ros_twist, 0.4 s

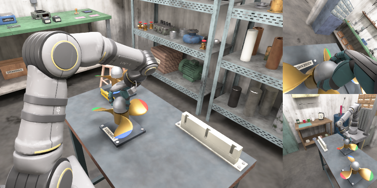R 390 225 132, 1 0 -100, -42 91 0, 51, tips 13 7 105, 18 70 105, 3 70 105. Base. Camera 64 -340 589, 51 67 -53, 79 -61 -1

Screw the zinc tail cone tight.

twist: {linear: {x: -0.001, y: 0.000, z: -0.001}, angular: {x: 0.01, y: 0.00, z: -2.05}}
gripper: {position: 0.036}
thumb: {thumb_x: 0.000, thumb_y: 0.000, thumb_z: 0.000}
index: {index_x: 0.000, index_y: 0.000, index_z: 0.000}
middle: {middle_x: 0.000, middle_y: 0.000, middle_z: 0.000}
cmd_vel: {linear: {x: 0.000, y: 0.000}, angular: {z: 0.000}}
